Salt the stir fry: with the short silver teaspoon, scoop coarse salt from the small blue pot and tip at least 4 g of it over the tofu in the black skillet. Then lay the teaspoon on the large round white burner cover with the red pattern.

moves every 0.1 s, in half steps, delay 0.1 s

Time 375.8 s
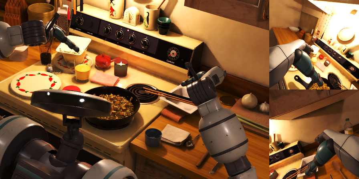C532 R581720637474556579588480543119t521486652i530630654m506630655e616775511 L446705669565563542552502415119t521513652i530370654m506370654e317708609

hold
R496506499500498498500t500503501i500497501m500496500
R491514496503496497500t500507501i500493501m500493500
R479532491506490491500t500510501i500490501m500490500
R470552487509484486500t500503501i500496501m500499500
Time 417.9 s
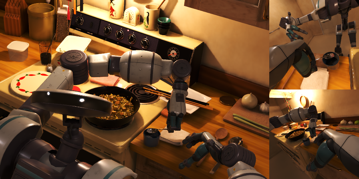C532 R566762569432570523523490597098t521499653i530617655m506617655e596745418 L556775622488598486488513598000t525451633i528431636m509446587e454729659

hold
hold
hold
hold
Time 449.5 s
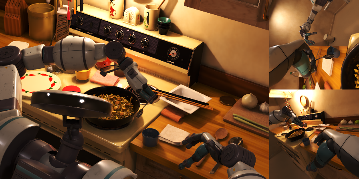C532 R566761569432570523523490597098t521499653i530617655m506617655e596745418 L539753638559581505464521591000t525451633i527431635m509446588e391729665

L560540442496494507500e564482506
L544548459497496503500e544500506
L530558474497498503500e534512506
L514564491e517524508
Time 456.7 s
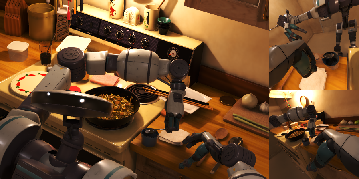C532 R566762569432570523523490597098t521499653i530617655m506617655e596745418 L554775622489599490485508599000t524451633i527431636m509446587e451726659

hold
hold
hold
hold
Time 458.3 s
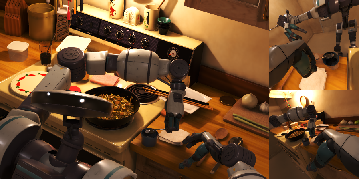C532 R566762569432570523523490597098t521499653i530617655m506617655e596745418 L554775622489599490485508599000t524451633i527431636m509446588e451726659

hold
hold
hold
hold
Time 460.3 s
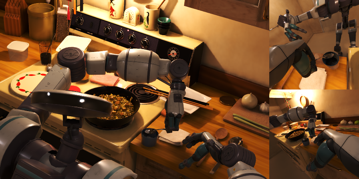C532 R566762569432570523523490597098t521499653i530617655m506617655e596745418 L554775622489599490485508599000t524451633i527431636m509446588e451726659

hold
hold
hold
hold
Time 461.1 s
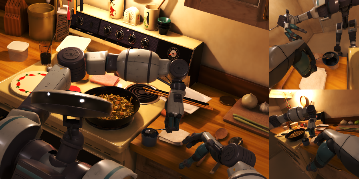C532 R566762569432570523523490597098t521499653i530617655m506617655e596745418 L554775622489599490485508599000t524451633i527431636m509446588e451726659

hold
hold
hold
hold
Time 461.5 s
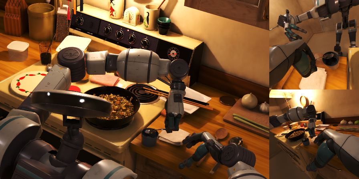C532 R566762569432570523523490597098t521499653i530617655m506617655e596745418 L554775622489599490485508599000t524451633i527431636m509446588e451726659

hold
hold
hold
hold
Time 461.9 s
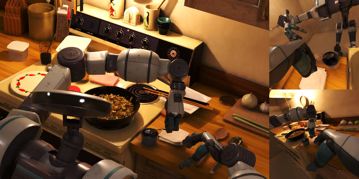C532 R566762569432570523523490597098t521499653i530617655m506617655e596745418 L554775622489599490485508599000t524451633i527431636m509446588e451726659

hold
hold
hold
hold
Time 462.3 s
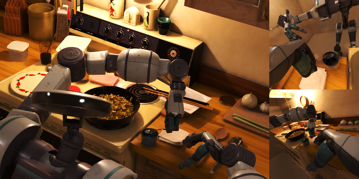C532 R566762569432570523523490597098t521499653i530617655m506617655e596745418 L554775622489599490485508599000t524451633i527431636m509446588e451726659

hold
hold
hold
hold
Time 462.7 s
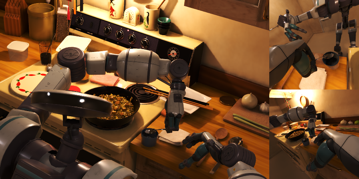C532 R566762569432570523523490597098t521499653i530617655m506617655e596745418 L554775622489599490485508599000t524451633i527431636m509446588e451726659

hold
hold
hold
hold
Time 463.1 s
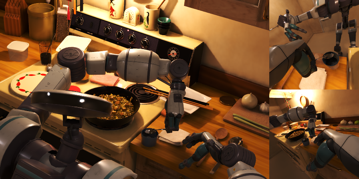C532 R566762569432570523523490597098t521499653i530617655m506617655e596745418 L554775622489599490485508599000t524451633i527431636m509446588e451726659

hold
hold
hold
hold
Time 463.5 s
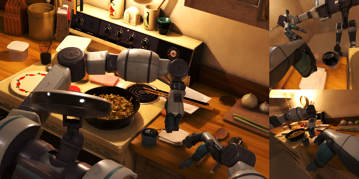C532 R566762569432570523523490597098t521499653i530617655m506617655e596745418 L554775622489599490485508599000t524451633i527431636m509446588e451726659

hold
hold
hold
hold
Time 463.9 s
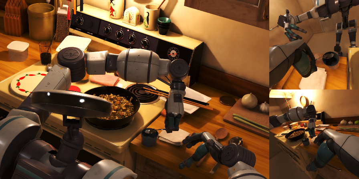C532 R566762569432570523523490597098t521499653i530617655m506617655e596745418 L554775622489599490485508599000t524451633i527431636m509446588e451726659

hold
hold
hold
hold
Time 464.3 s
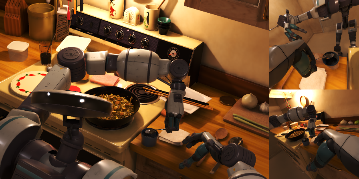C532 R566762569432570523523490597098t521499653i530617655m506617655e596745418 L554775622489599490485508599000t524451633i527431636m509446588e451726659

hold
hold
hold
hold
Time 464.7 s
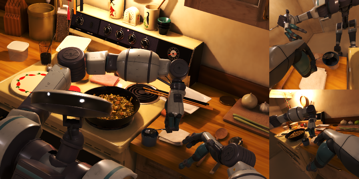C532 R566762569432570523523490597098t521499653i530617655m506617655e596745418 L554775622489599490485508599000t524451633i527431636m509446588e451726659

hold
Lt501498499i501504497
hold
hold
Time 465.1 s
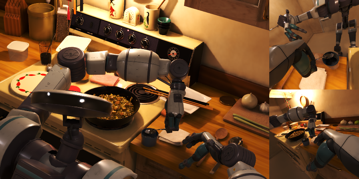C532 R566762569432570523523490597098t521499653i530617655m506617655e596745418 L554775622489599490485508599000t524451633i527431635m509446588e451726659

hold
hold
hold
hold
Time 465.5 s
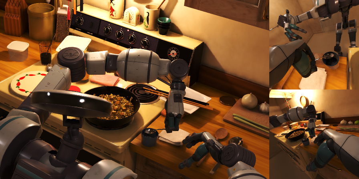C532 R566762569432570523523490597098t521499653i530617655m506617655e596745418 L554775622489599490485508599000t524451633i527431635m509446588e451726659

hold
hold
hold
hold
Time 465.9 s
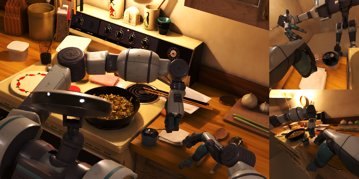C532 R566762569432570523523490597098t521499653i530617655m506617655e596745418 L554775622489599490485508599000t524451633i527431635m509446588e451726659

hold
hold
hold
hold
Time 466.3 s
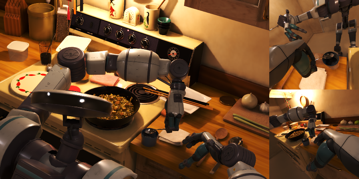C532 R566762569432570523523490597098t521499653i530617655m506617655e596745418 L554775622489599490485508599000t524451633i527431635m509446588e451726659

hold
hold
hold
hold
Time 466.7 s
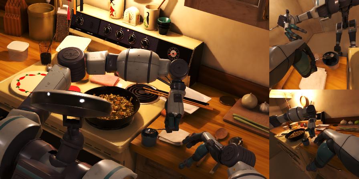C532 R566762569432570523523490597098t521499653i530617655m506617655e596745418 L554775622489599490485508599000t524451633i527431635m509446588e451726659

hold
hold
hold
hold
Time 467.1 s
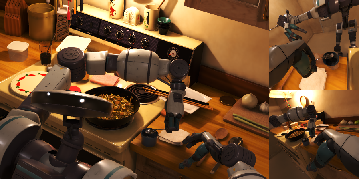C532 R566762569432570523523490597098t521499653i530617655m506617655e596745418 L554775622489599490485508599000t524451633i527431635m509446588e451726659

hold
hold
hold
hold
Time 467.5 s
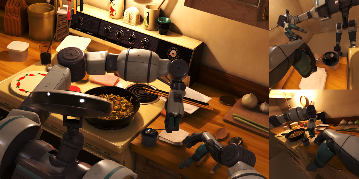C532 R566762569432570523523490597098t521499653i530617655m506617655e596745418 L554775622489599490485508599000t524451633i527431635m509446588e451726659

hold
hold
hold
hold
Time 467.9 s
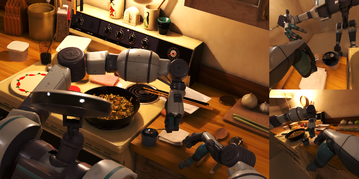C532 R566762569432570523523490597098t521499653i530617655m506617655e596745418 L554775622489599490485508599000t524451633i527431635m509446588e451726659

hold
hold
L495496505500500502500
L489488512
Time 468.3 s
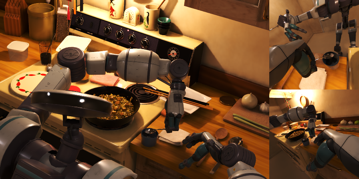C532 R566762569432570523523490597098t521499653i530617655m506617655e596745418 L554775622488599490485508599000t524451633i527431635m509446588e451726659

L480478524
L469470536e472486506
L458470550e457486509
L449472560500498500500e450488511
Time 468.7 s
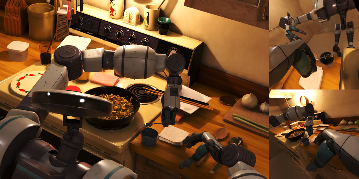C532 R566762568432570523523490597098t521499653i530617655m506617655e596745418 L547769630488599490485508599000t524451633i527431635m509446588e445724661

L443480571500494498500e435494514
L437482580501492496500e429496515
Re500500500 L432490583501490496500e425506516
L432486583501490496500e424504511
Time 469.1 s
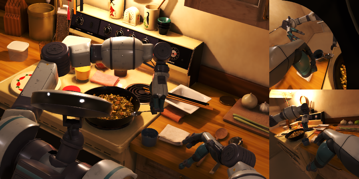C532 R566762568432570523523490597098t521499653i530617655m506617655e596745418 L536766643491599490481508598000t524451633i527431635m509446588e435724663

L433488581499490494500e426506510
L435492580500490490500e421508507
L438488574502488482500e415508505
L440488566501488476500e407518504
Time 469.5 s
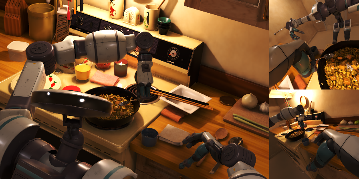C532 R566762569432570523523490597098t521499653i530617655m506617655e596745418 L522763662501599489473510596000t524451633i527431635m509446588e414725666

L444490557503488470500e403524501
L450488550502490466500e402526496
L454488539504492464500t501497499i500503499e406532491
L459488528504496462500e412534490
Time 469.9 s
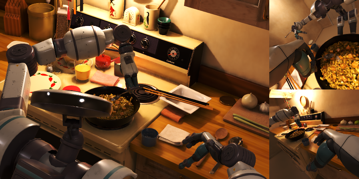C532 R566762569432570523523490597098t521499653i530617655m506617655e596745418 L513761672522597491469515594000t524451633i527431635m509446588e398729666

L465490517506500462500e421532488
L469492511506502462500e423532485
L470492508508504463500e430534484
L470488506509504461500e429530480
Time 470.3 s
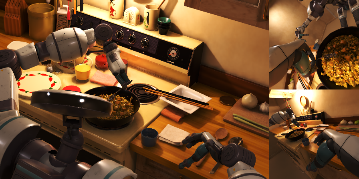C532 R566762569432570523523490597098t521499653i530617655m506617655e596745418 L507758676548588496473519595000t524451633i527431636m509446588e381736663

L470492504509504461500
L473490502509504461500
L473494500508502463500
L476492497510502463500
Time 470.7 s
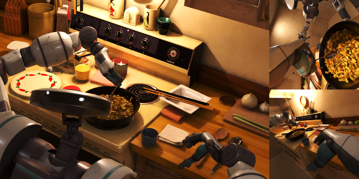C532 R566762569432570523523490597098t521499653i530617655m506617655e596744418 L501755676572569501482518597000t525451633i527431636m509446588e364745658

L477492493510500465500
L479492493509500469500
L485494495505500477500
L492498498504502484500
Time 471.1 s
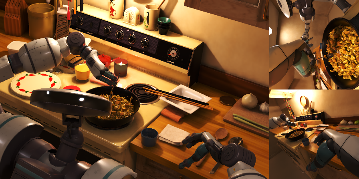C532 R566762568432570523523490597098t521499653i530617655m506617655e596744418 L498753675585553505485515598000t525451633i527431636m509446588e355749654

L498500500
hold
hold
hold
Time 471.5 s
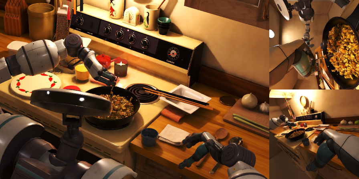C532 R566762569432570523523490597098t521499653i530617655m506617655e596744418 L497753675587549505486515598000t525451633i527431636m509446588e353751652

L500500500
hold
hold
hold
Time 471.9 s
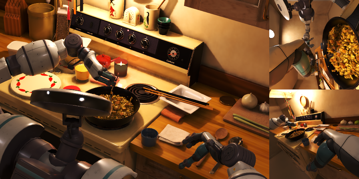C532 R566762569432570523523490597098t521499653i530617655m506617655e596744418 L497753675587549505486515598000t525451633i527431636m509446588e353751652

hold
hold
hold
hold
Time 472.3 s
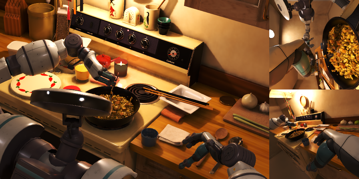C532 R566762569432570523523490597098t521499653i530617655m506617655e596744418 L497753675587549505486515598000t525451633i527431636m509446588e353751652

hold
hold
hold
hold
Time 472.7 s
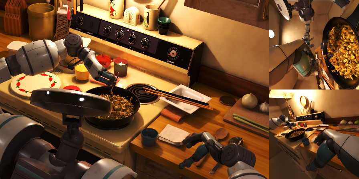C532 R566762568432570523523490597098t521499653i530617655m506617655e596744418 L497753675587549505486515598000t525451633i527431636m509446588e353751652

hold
hold
hold
hold
